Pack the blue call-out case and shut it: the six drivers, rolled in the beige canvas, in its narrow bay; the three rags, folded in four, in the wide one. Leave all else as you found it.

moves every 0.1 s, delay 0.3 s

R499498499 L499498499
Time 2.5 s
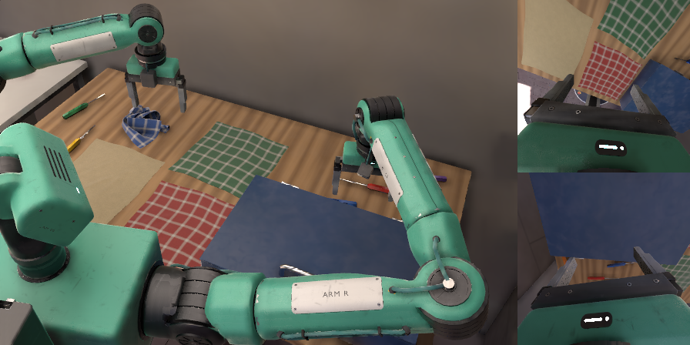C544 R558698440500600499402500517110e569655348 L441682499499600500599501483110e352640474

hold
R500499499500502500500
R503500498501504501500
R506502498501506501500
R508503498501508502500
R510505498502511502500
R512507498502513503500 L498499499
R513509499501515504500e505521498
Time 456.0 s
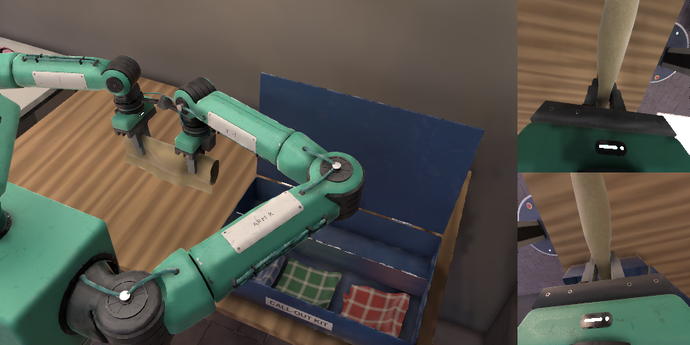C544 R463710474491599505543500590022e534657407 L429710490509599496457500410020e331659503

B501489500
B500489500
B500490500
B501490500
B501489500
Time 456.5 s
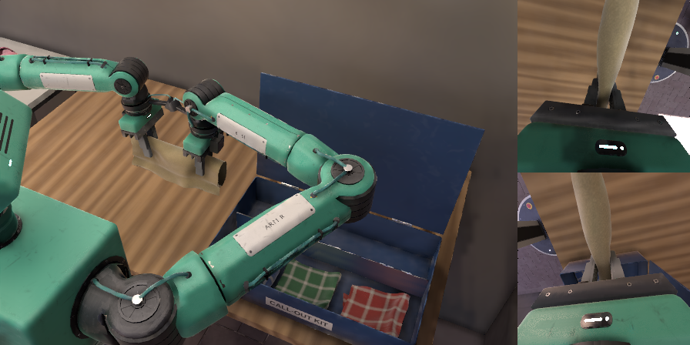C544 R468710472491599505543500590022e540657405 L434710488509599496457500410020e337659502

B501489500
B501489500
B501489500
B501489500
B501490500
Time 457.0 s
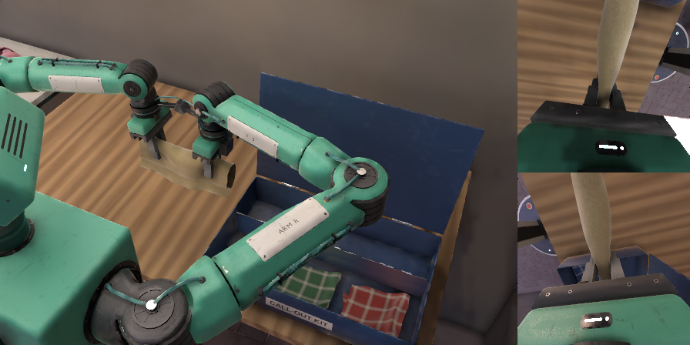C544 R473710470491599505543500590022e545657402 L439710486509599496457500410020e342660499

B500490500
B500490500
B501491500
B501492500
B501492500
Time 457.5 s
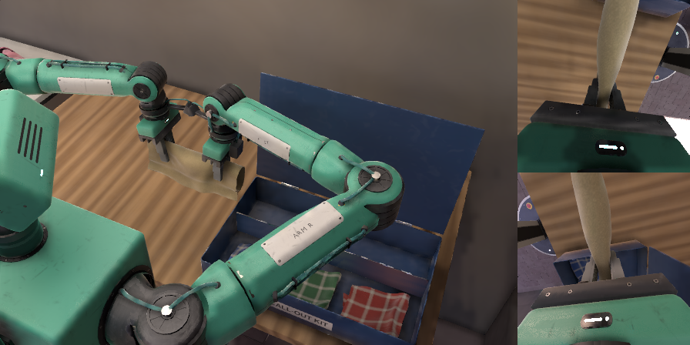C544 R479710468491599505543500590022e550657400 L445710484509599496457500410020e347659497

B500492500
B500492500
B500493500
B501494500
B501495500
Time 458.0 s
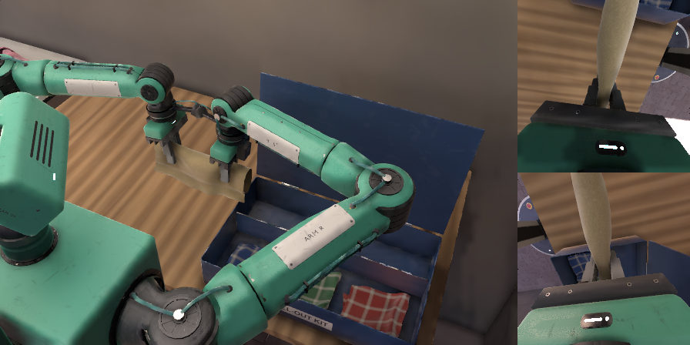C544 R483710466491599505543500590022e555657399 L449710482509599496457500410020e352659496

B501495500
B500496500
B500497500
B500497500
hold
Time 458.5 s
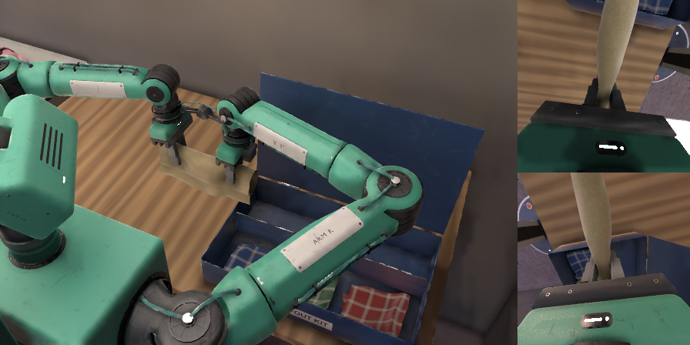C544 R486710465491599505543500590022e558657397 L452710481509599496457500410020e355659494

hold
hold
B500499500
B500498500
B500498500
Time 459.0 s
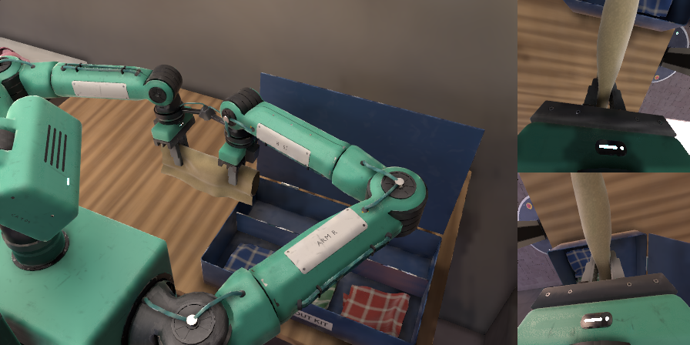C544 R487710464491599505543500590022e559657397 L453710480509599496457500410020e356659494

B500497500
B500496500
B501495501
B501495500
B500494500
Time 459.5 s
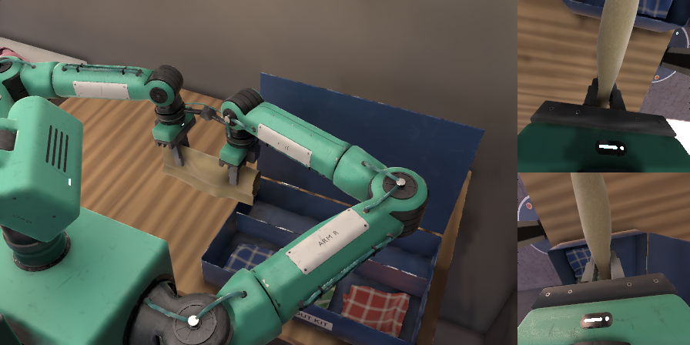C544 R488710464491599505543500590022e560657397 L454710480509599496457500410020e357659494

B500494500
B501493500
B501492500
B500491500
B500491500
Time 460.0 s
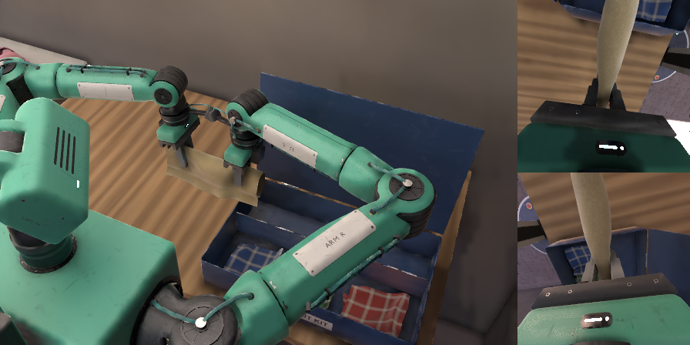C544 R491710463491599505543500590022e562657396 L457710479509599496457500410020e359660492

B501491500
B501491500
B501490500
B501490500
B501489500
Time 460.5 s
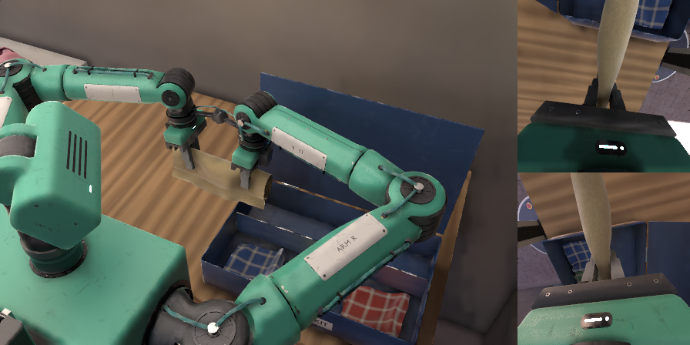C544 R495710461491599505543500590022e567657394 L461710477509599496457500410020e364659491

B500489500
B500489500
B501489500
B501489500
B501490500
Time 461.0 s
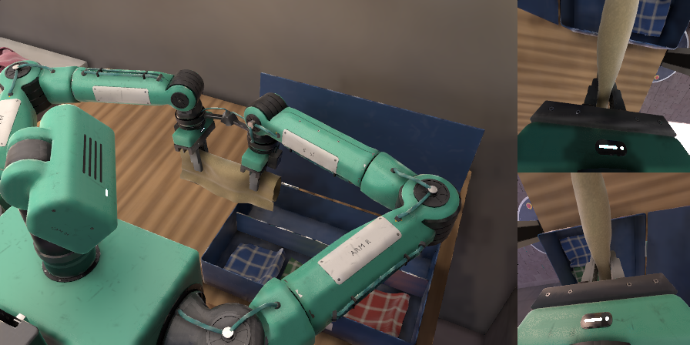C544 R501710459491599505543500590022e572657392 L467710475509599496457500410020e369659489

B501490500
B501490500
B501490500
B501490500
B500490500
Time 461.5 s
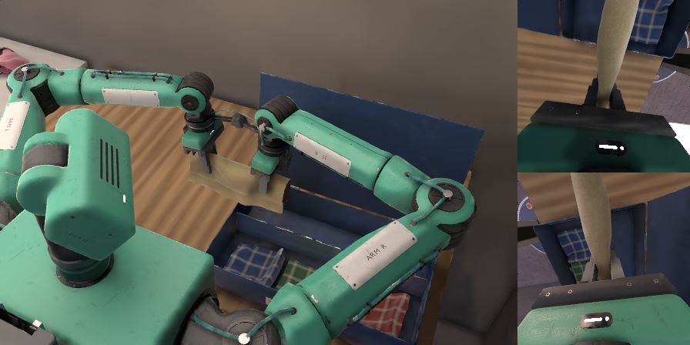C544 R506710457491599505543500590022e578657390 L472710473509599496457500410020e374659487

B500491500
B501492500
B501492500
B500492500
B500493500
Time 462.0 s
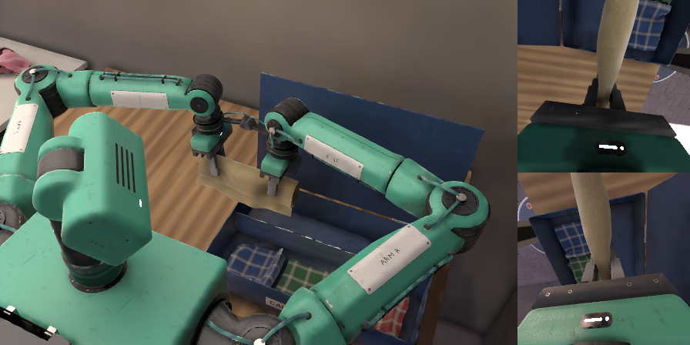C544 R511710455491599505543500590022e582657388 L477710471509599496457500410020e379659484

B501494500
B501495500
B500496500
B500496500
B500497500
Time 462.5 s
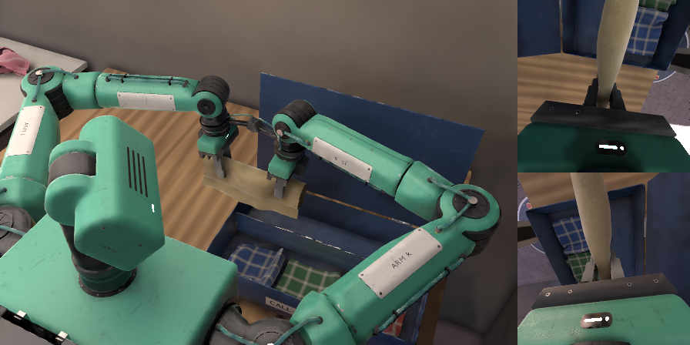C544 R515710453491599505543500590022e586657386 L481710469509599496457500410020e383659483

B500497500
hold
hold
hold
B500499500
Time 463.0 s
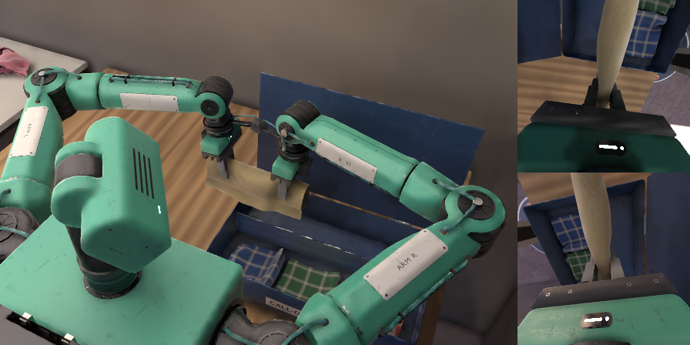C544 R516710453491599505543500590022e588657385 L482710469509599496457500410020e385659482

B500498500
B501497501
B501497500
B500496500
B500495500
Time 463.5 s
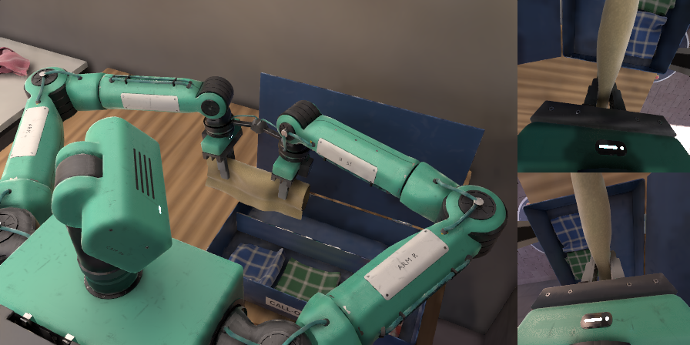C544 R517710453491599505543500590022e589657385 L483710469509599496457500410020e385659482

B500494500
B501494500
B501493500
B501493500
B500492500
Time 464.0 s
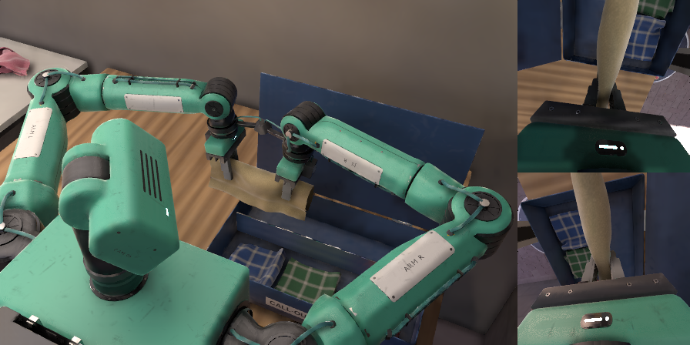C544 R519710452491599505543500590022e591657384 L485710468509599496457500410020e388659481

B500491500
B500491500
B501491500
B501490500
B501490500
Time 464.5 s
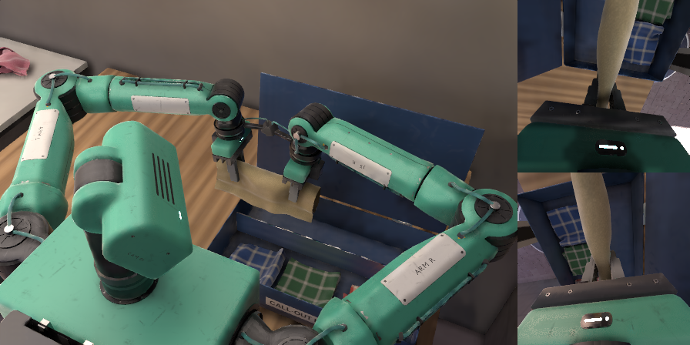C544 R523710450491599505543500590022e595657383 L489710466509599496457500410020e392660480

B501490500
B501489500
B501489500
B500489500
B500489500
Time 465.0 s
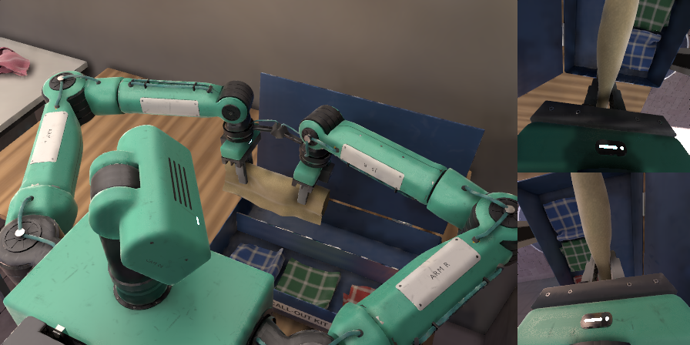C544 R528710448491599505543500590022e600657381 L494710464509599496457500410020e397660478

B501489500
B501490500
B501490500
B501490500
B501490500
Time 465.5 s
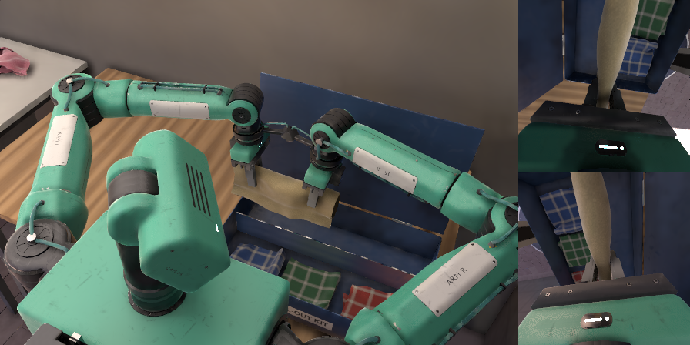C544 R534710446491599505543500590022e605657379 L500710462509599496457500410020e402659475

B500490500
B500491500
B501492500
B501492500
B501492500
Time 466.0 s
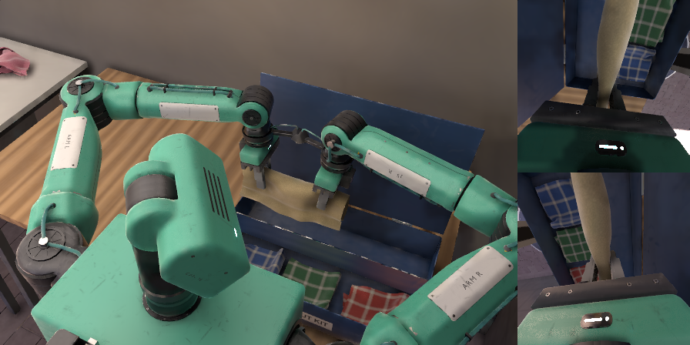C544 R539710444491599505543500590022e610657377 L505710460509599496457500410020e407659473

B500493500
B500494500
B500494500
B501495500
B501496500
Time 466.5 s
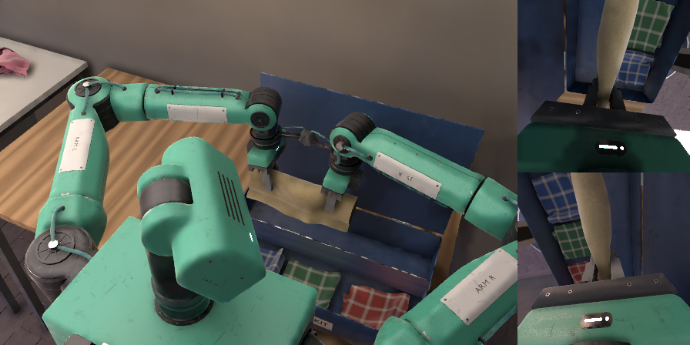C544 R543710443491599505543500590022e614657375 L509710458509599496457500410020e411659472

B500497500
B500497501
hold
hold
hold
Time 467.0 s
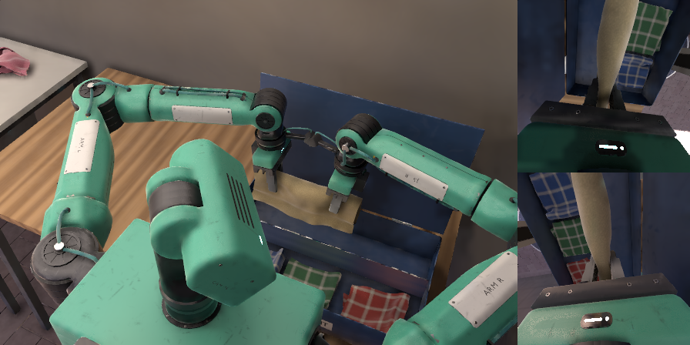C544 R545710442491599505543500590022e617657374 L511710458509599496457500410020e414659471

hold
hold
hold
hold
hold
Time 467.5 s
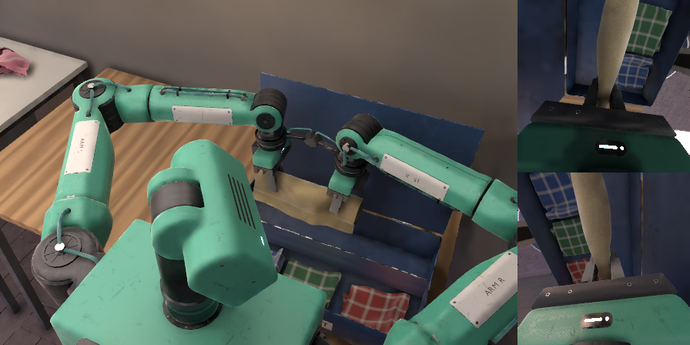C544 R545710442491599505543500590022e617657374 L511710457509599496457500410020e414659471

R500498500501500500500 L500499500501500499500
R501499501502500499500 L500499501502500499500
R501500502503500499500 L501500503503499499500
R501501504504500498500 L502501504504499498500
R502502505505500498500 L502502504505500498500
R502503506505500498500 L502503505505500497500
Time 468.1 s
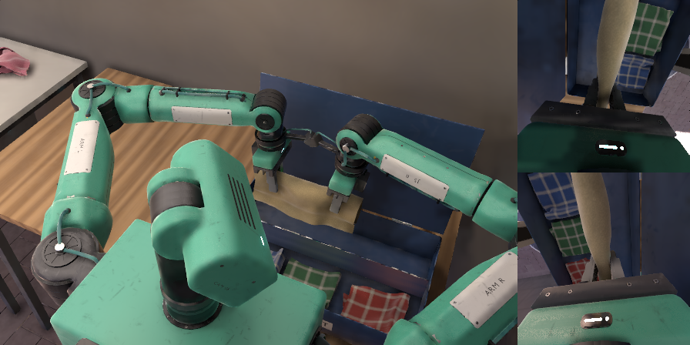C544 R546710442491599506543498590022e617657374 L511710458510599497457502410020e414660471

R503504506506500497500 L503504506506500497500
R503505506506500497500 L503505507506500497500
R503506506506500498500 L503506507506500497500
R503507506506500498500 L503507506506500498500
R503508507505500498500 L503508506505499498500
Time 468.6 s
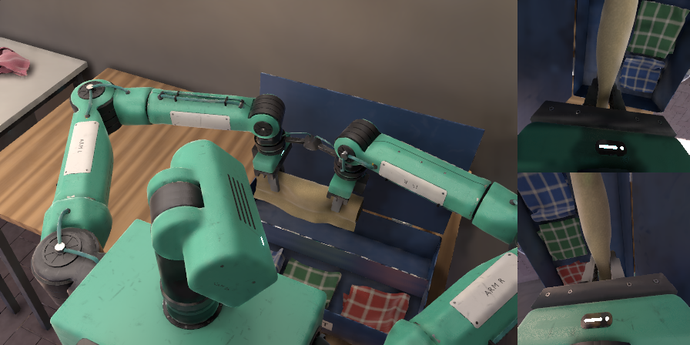C544 R547713445496599515543488590022e617657374 L513713461514599506457512410020e413660471

R503509507505500498500 L503510507504499498500
R503511507505500498500 L503512508504500498500
R503512507504500498500 L503512507505500497500
R503513507504500498500 L503513507505499497500
R503513506505500498500 L503513506505499498500
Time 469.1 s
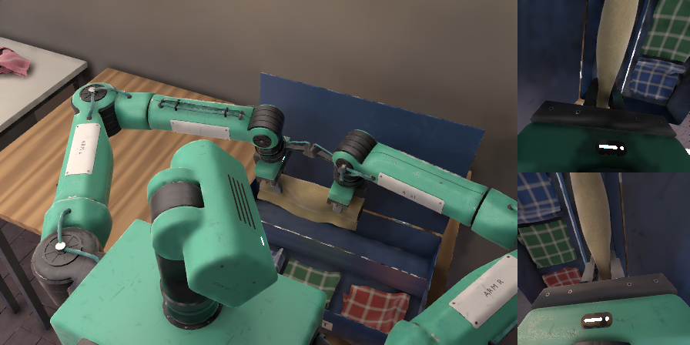C544 R549718449500597525542478588022e618660374 L515718465518597515458522412020e413663471

R503513505505500498500 L503513506505500498500
R503513505504500498500 L503512505504500498500e503505500
R502512505503500498500e497507504 L502513505e502506501
R502512505502500499500e497505504 L502512505502500499500
R501512504 L501512504
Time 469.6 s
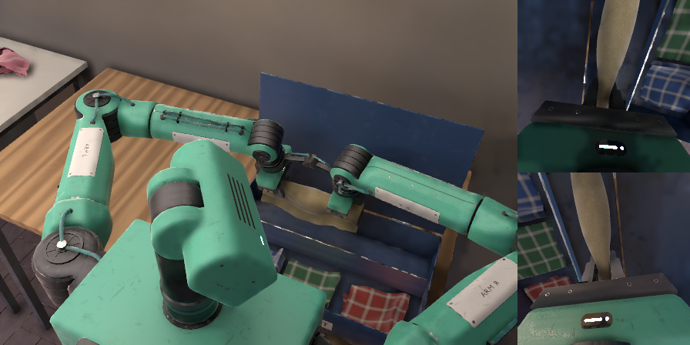C544 R551726453504594532541469586022e618664374 L517726469522594524459532414020e413667471

R501514502501500500500 L501515503502499499500
R501512502 L501512502
R500514500501500500500 L500513500
R499514498 L499513499500500500500
R498513496499500500500 L498513497498500500500e503506499
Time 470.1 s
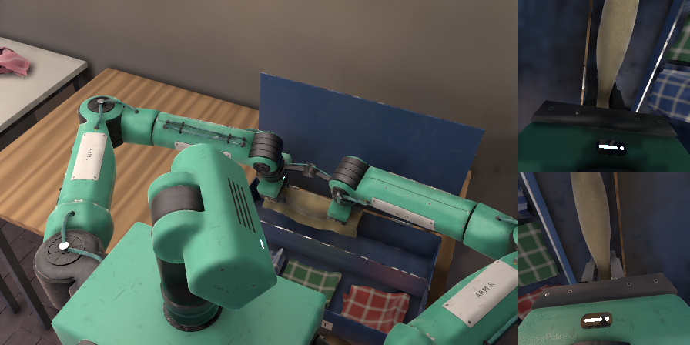C544 R552734456506593536540465585022e618668375 L518734472524593527460535415020e413671471

R497512493496500501500 L497512493496500501500
R496511490495500503500 L496511490495500502500
R495511488494500503500 L495511488495500503500
R495507488494500503500 L495507488495499502500
R495506489494500503500 L495505489494499502500
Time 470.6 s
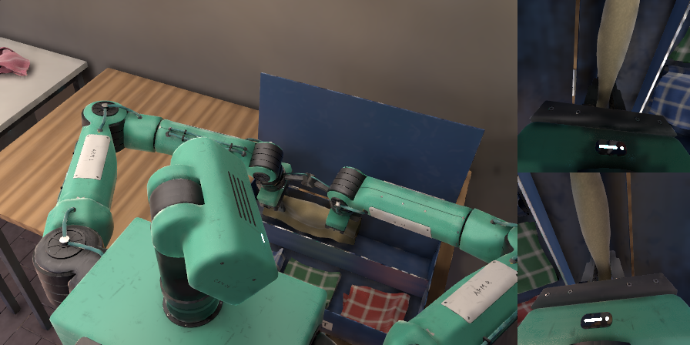C544 R552742455505594534541467585022e617671376 L518742471524594525459533415020e414674471

R495505490495500502500 L495505491494500502500
R496505491494500502500 L496505492494500503500
R496506492494500503500 L497505492494500503500
R497505494495500503500 L498505494495500502500
R498504495496500502500 L498505495496499501500
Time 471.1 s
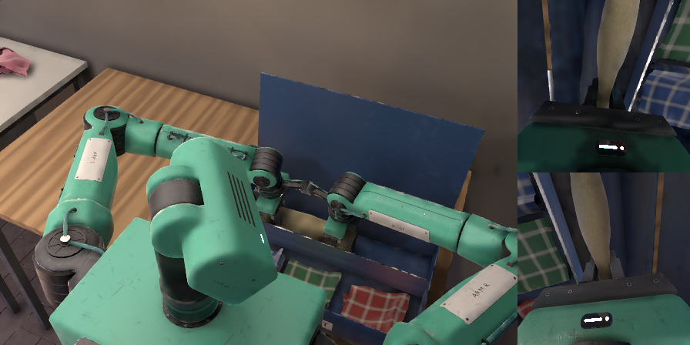C544 R549748450500597524542478588022e617674376 L515748466519597515458522412020e414678471

R499503496497500501500 L498503497497499501500
R499502497498499501500 L498502498498500501500
L499500498
hold
hold
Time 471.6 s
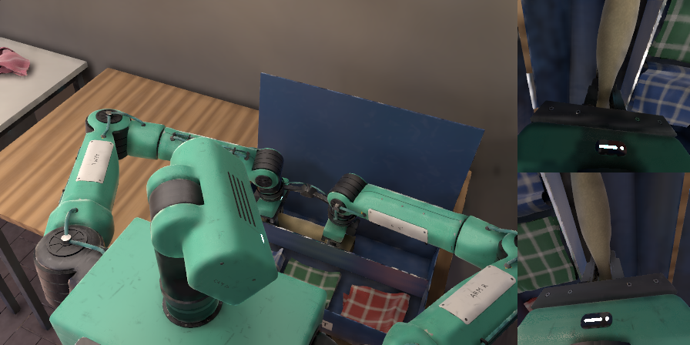C544 R548751447496599515543488589022e616676377 L514751463515599506458512410020e415680471

R499499499500500500510 L500499499500500500510
R499500499500500500507 L500500499500500500509
hold
L500498499
hold
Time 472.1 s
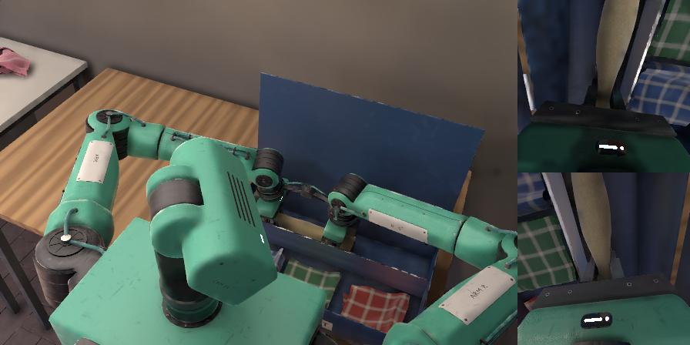C544 R548752447495599514543489590022e616676377 L514751463514599505457511410029e415680471

hold
R500498500500500500508 L499499499500500500508
hold
R500498499500500500511 L499499499500500500509
R500498500 L500499500
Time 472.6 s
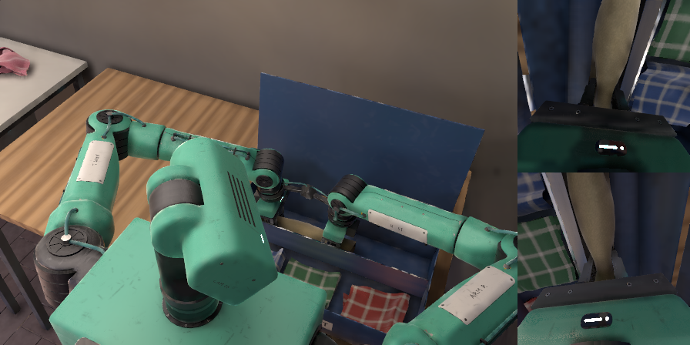C544 R548752447495599514542489590029e616677377 L514752463514599505457511410029e415680471

R500498499500500500510 L500499499500500500510
R501498501 L500499501
R500499501501500500510 L500499501501500500509
R501499503 L501499503
R500499501 L501500502
